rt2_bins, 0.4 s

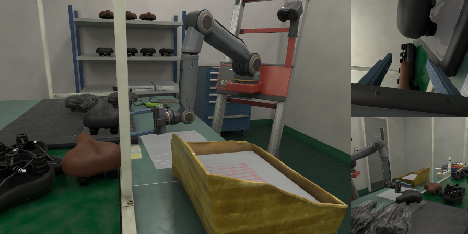R 692 -263 92, 82 -56 -9, -7 5 -100, 84. Camera 1402 536 423, -77 -58 -27, -61 79 1

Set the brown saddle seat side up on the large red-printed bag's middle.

0 201 140 124 128 128 134 88
